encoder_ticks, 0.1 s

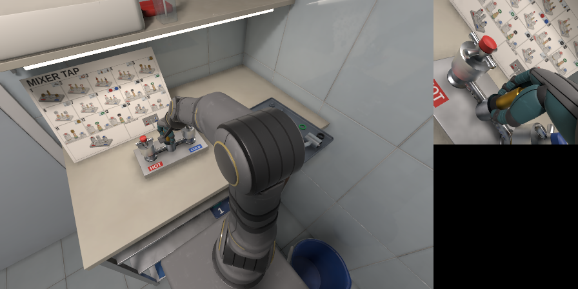R joints 47 1 41 122 25 22 -36, 479 -5 77, 1 1 -100, 99 16 1, 24, tips 13 21 104, 20 57 106, 6 58 105. Torso joints 464. Base. Head -34 50. Camera 3 115 592, 53 -36 -76, -56 -83 0
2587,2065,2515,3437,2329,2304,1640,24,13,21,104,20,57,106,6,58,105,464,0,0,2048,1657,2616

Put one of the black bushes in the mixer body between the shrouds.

2587,2065,2514,3437,2329,2304,1639,9,12,23,104,20,56,106,6,57,105,464,0,0,2048,1655,2616
